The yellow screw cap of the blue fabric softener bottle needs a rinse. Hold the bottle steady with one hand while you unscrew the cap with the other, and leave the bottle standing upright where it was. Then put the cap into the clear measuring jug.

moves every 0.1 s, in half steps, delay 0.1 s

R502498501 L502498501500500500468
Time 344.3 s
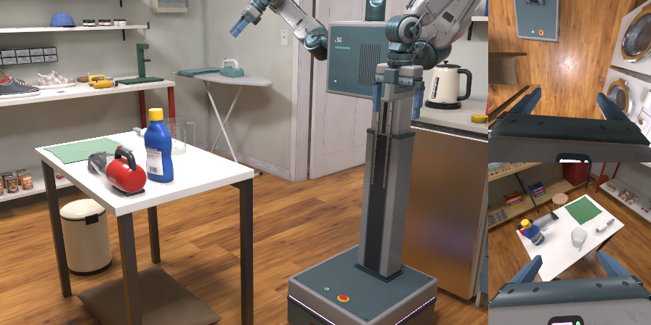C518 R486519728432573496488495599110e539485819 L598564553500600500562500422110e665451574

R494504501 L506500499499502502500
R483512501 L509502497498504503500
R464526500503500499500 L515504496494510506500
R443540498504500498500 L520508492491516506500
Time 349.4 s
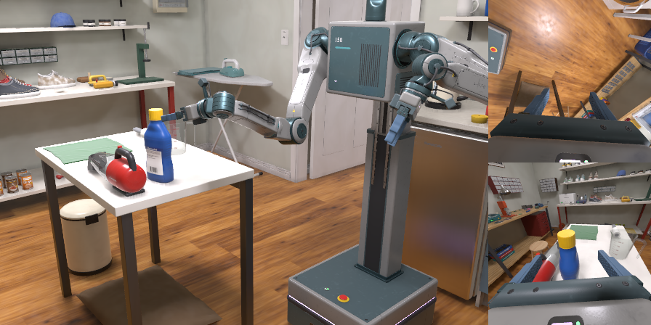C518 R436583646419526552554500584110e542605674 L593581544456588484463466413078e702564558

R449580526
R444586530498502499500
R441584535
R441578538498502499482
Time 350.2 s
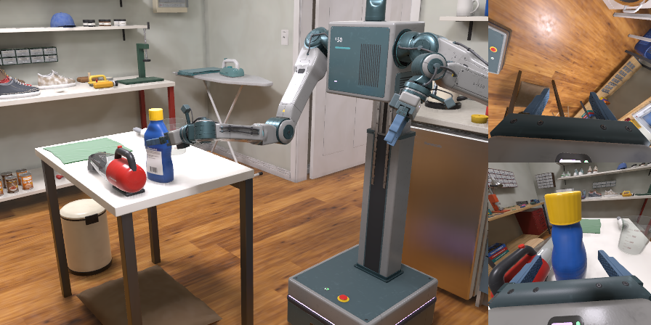C518 R419607654420526554556500583110e530606684 L593581544456588484463466413078e702564558

R487512513498500499460
R494504508499500502460
R498500503500500500460
R501498503500500500460
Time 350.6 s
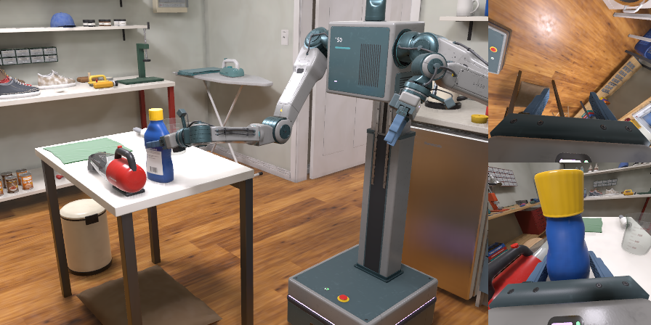C518 R416610656420526553555500583070e528606686 L593581544456588484463466413078e702564558

R501498503500500500460
R501498503500500500490
R501498503500500500490
R501498503500500500490
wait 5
R501496506
hold
hold
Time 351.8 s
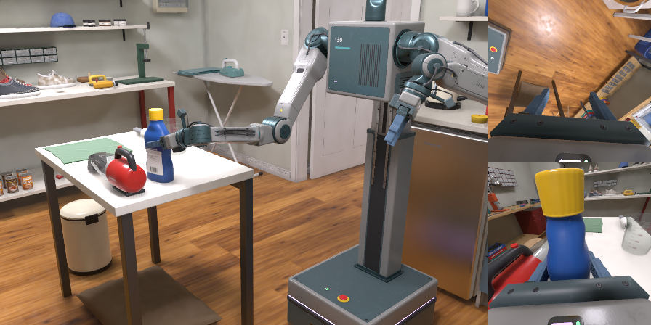C518 R416610656419526553555500583065e528606686 L593581544456588484463466413078e701564558

hold
hold
R501488506 L497500501497506501500
R501478503 L489504498497512501500
R505464496498500499500 L476512496494520501500
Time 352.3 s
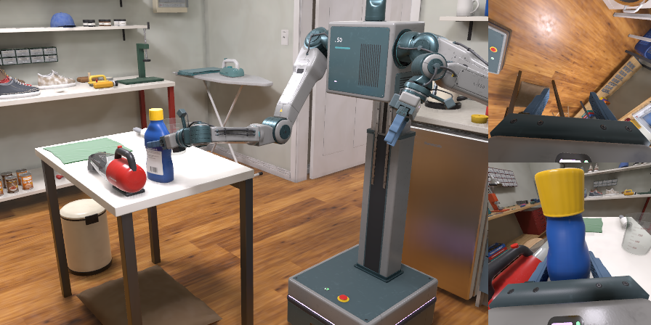C518 R416610656419526553555500583065e528607686 L593581544456588484463466414078e701565558

R510450485498498499500 L466518494492526502500
R524448461498496496500 L455522492491532503500
R539452435497494493500 L448524492489536502500
R551462406495490489500 L441524494489538502500
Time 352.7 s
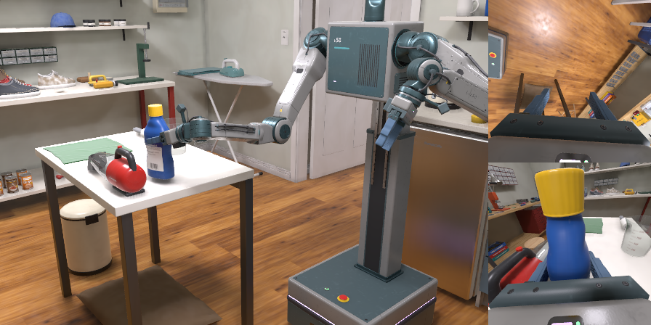C518 R417605654420528552554499584065e529606685 L587584543454588487452463420078e693577560

R558470385495486489500 L433526496489538502500
R554480373497480491500 L427524497486538503500
R549484366499474494500 L420524497486538503500
R534488366500466500500 L416522499486538503500
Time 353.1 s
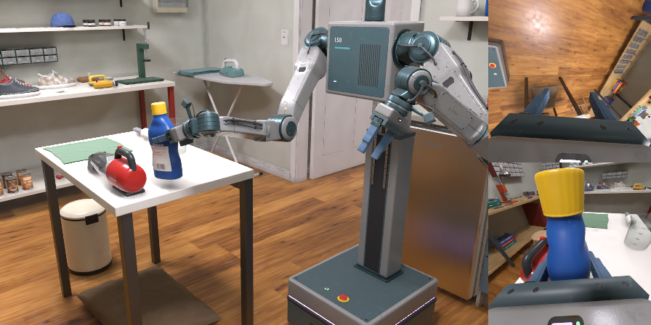C518 R425601637418534546549498587065e534601674 L577589541451587492437458435078e676594565

R519494371498460506500 L411524500487538501500
R504504380499456512500 L405524501486538500500
R494514390500454514500 L398522504486536500500
R487526405499452516500 L393522508485536497500
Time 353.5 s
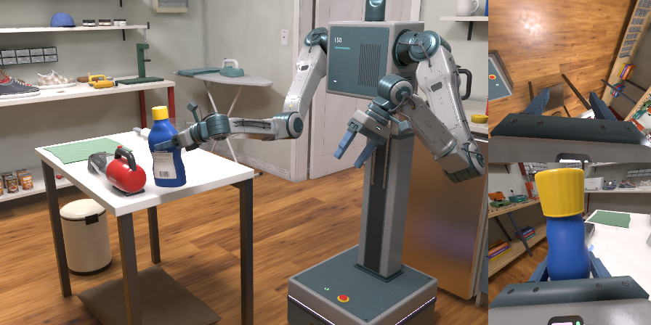C518 R428601616410533529530499595065e538597667 L563593540449586497425453453078e654605571

R487534415499452516500 L393520512485536497500
R489542427499450516500 L391520519486538496500
R493548435500450514500 L393518522486538496500
R499558444499450512500 L393516527487536494500
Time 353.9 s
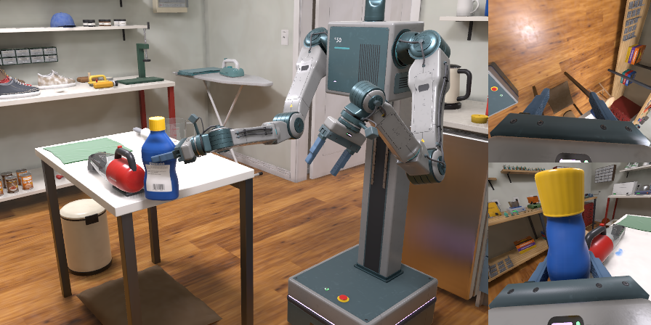C518 R426607601403525505505500600065e539598667 L545598541450586501417452472078e630609579

R503564452499450509500 L394512532486536493500
R511574462500450507500 L396510536487536491500
R520580470500450507500 L397508542487536491500
R532586481501450506500 L399506546487536491500
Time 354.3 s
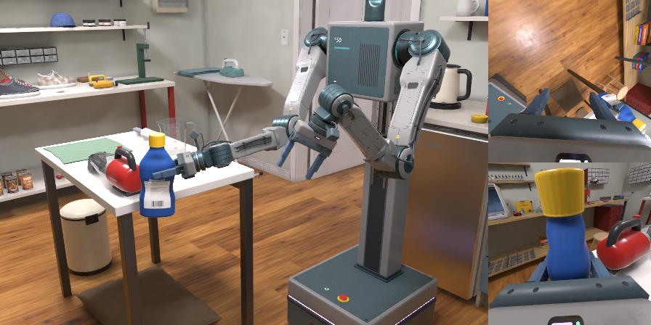C518 R425618591404519478477500597065e538602672 L528601545454589505411454494078e610607587

R542592492502450504500 L402504550487536491500
R558594503502450504500 L407502553485536490500
R570590514504450505500 L410500555486536488500
R586572519507450507500 L412498559486536488500
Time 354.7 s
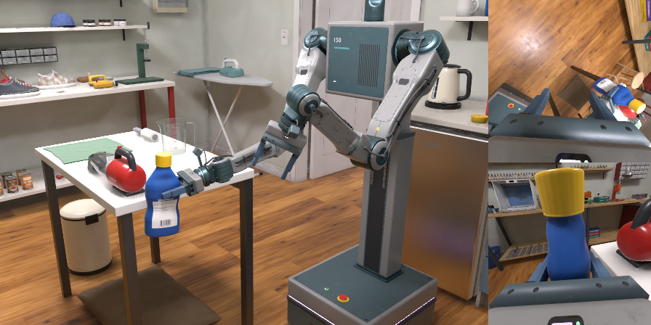C518 R430633588414517452452499587065e540608680 L512603552460591508410460515078e593601596

R596546519507452512500 L416494561486536488500
R599514506507454514500 L418492565486536488500
R601488493509454516500 L421490567486536488500
R596472475511452512500 L422490570486536488500
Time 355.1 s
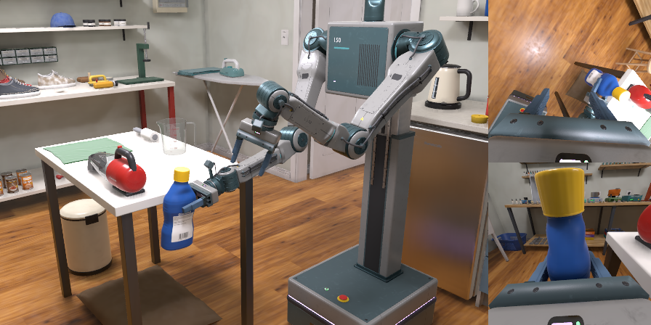C518 R444645589429515432430493571065e547617690 L497603561468595508412468536078e580593603

R590470466513452509500 L423488571486534488500
R583476462514454504500 L425488572489534488500
R575484464513456502500 L432488572489532488500
R561488471513464499500 L444488561489528491500
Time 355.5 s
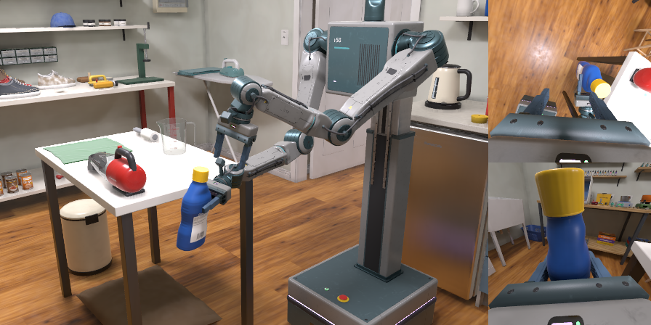C518 R458643584448518417415484550065e552620693 L484602572477597507419477554078e569584611

R545492480511472498500 L459490550492522494500
R528490490 L477490530495512497500
R517490497
R509490501499496502500
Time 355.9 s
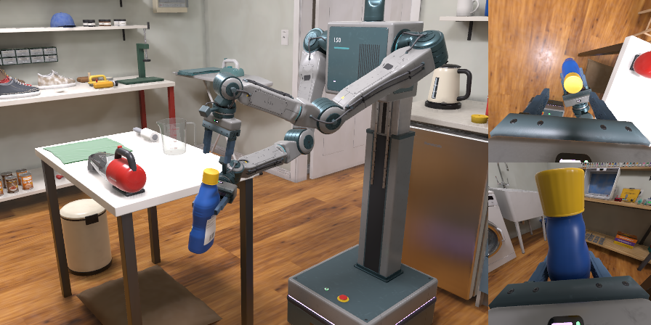C518 R466643580463525410407483533065e552619692 L476601581483598505426484566078e563576615

L505496503
hold
hold
hold
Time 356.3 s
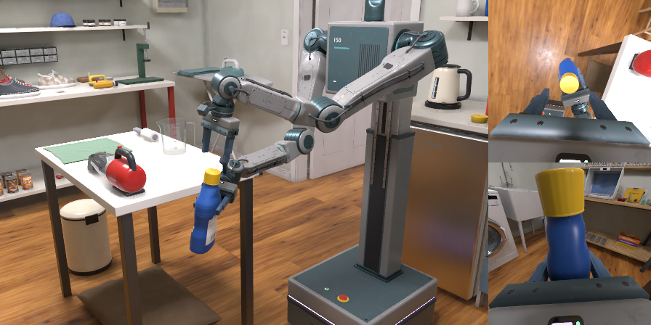C518 R467643580465525410407482532065e552619692 L475601581483598505427484566078e563576616

hold
hold
R506488502 L506494502
R507486500 L507494500
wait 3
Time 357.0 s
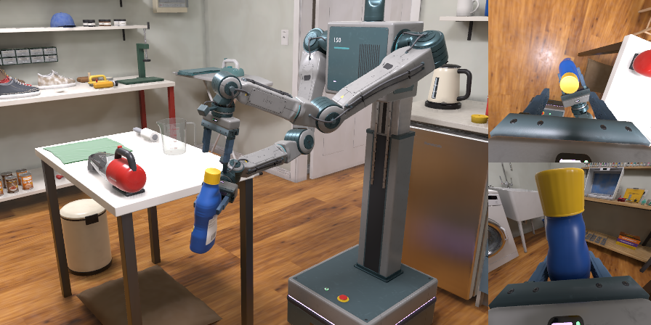C518 R467642580465525410407482532065e553619692 L476601581483598505426484566078e563576616

hold
L501506503
L499520502
L494540501
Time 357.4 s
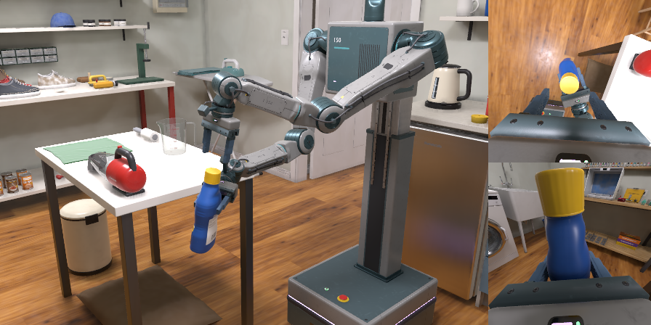C518 R467642579465525410407482532065e553619692 L475602581483598505426484566078e563576615

L493554500
L490558501
L492554502500502500460
L493542503500502500460
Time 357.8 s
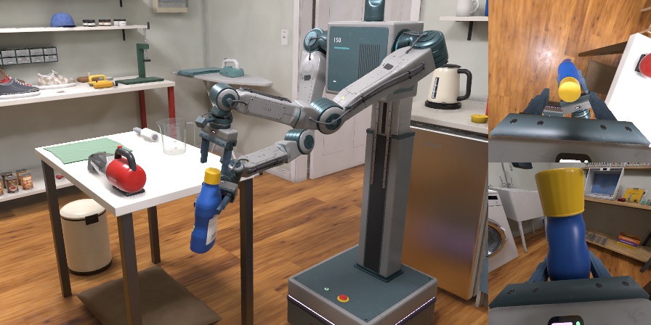C518 R467642579465525410407482532065e553619692 L474610581483598505426484566078e564577615

L498528503500500500460
hold
hold
L503498502499500502460
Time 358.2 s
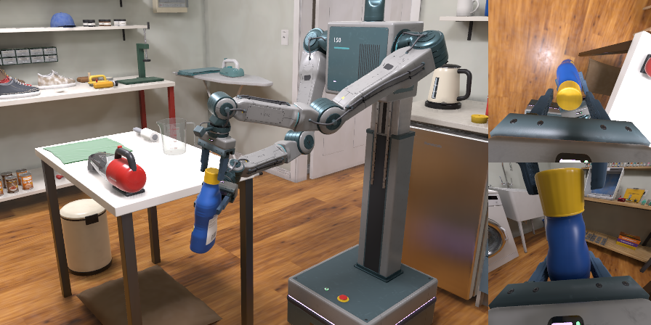C518 R467642579465525410407482532065e553619692 L472616581483598505427484566052e564577615

L503496502499500502490
L503496502499500502490
L503496502500500500490
hold
hold
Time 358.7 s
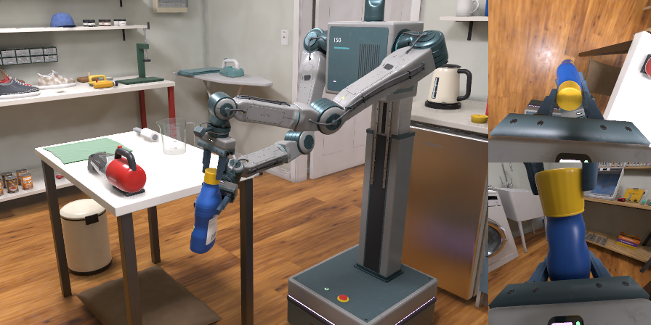C518 R467642579465525410407483532065e553619692 L472616581483598505427484566048e564577615

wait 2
L505496503503478499500
L505496503508452498500
R502490504498502503500 L503496502514412497500
R501490503 L503496502519376496500
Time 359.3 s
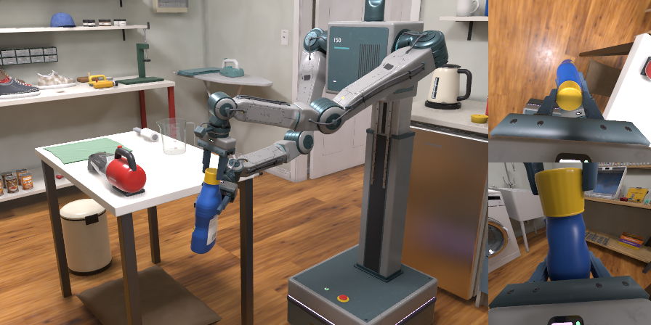C518 R467642579467525409406483529065e551619692 L473616581484599505422484561048e564577615

L503496502525354495500
L504494501526348493500
L503494502526350493500
L503494502526352493500
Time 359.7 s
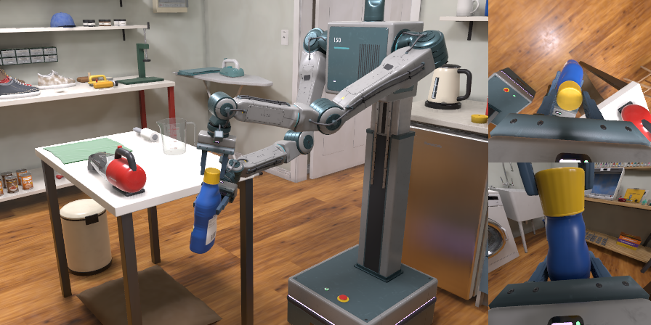C518 R467642579465524410407483532065e552619692 L473616581483598505402484494048e564577615

L502494504525352495500
L502494504525352495500
L503494502525352495500
L502494501525350495500
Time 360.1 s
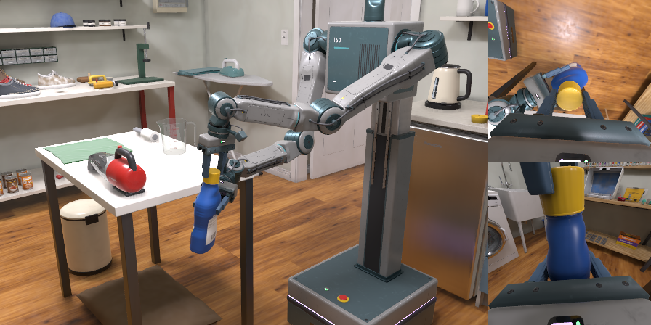C518 R467642579464525410407483532065e552619692 L473616581484599505437493422048e564577615

L502494501525350495500
L502494501525350495500
L502492501525352495500
L502492501525352495500
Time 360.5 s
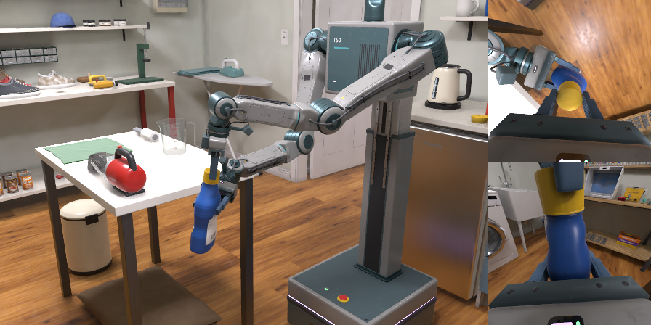C518 R467642579464525410407483532065e552619691 L473616581484599505514507401048e564577615

L502492501525352495500
L503492499525350495500
L503494499523350494500
L503494499523350494500
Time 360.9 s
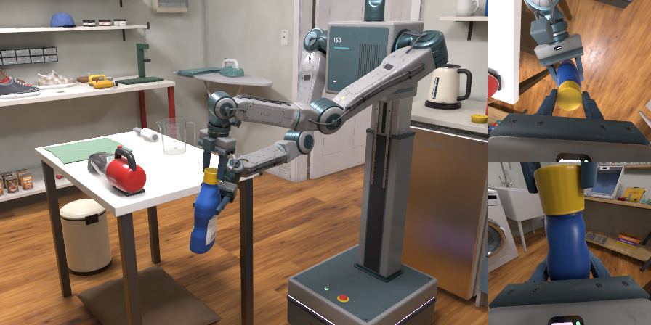C518 R467642579464525410407483532065e552619691 L473615581484599505582516445048e564577615

L503494499523352494500
L503494499523352494500
L504494498523352494500
L504494498523350494500
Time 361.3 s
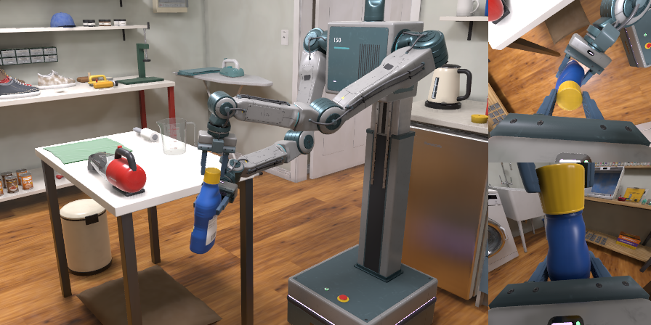C518 R467642579464525410407482532065e552619691 L473615581484599505596515524048e564577615

L504494498523350494500
L506492499523356494500
L506488499518382495500
L507482500514414497500
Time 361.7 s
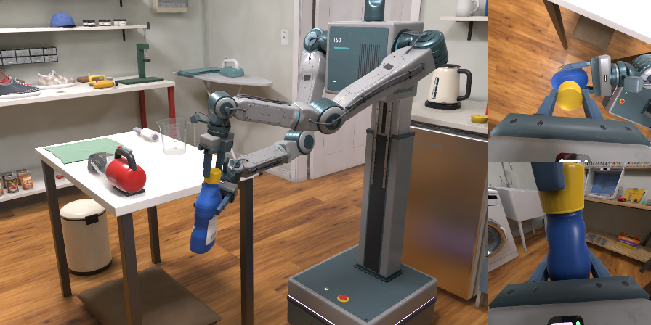C518 R467642579464525410407482532065e552619691 L472615581483598505548503588048e564577615

L507482500508450498500
hold
hold
hold
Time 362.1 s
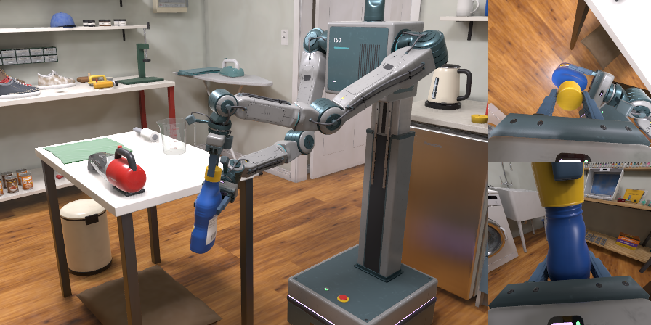C518 R467642579464524410407482532065e553619692 L473613581483598505512497599048e564577615

hold
hold
L506484502
L509472501
L513452499
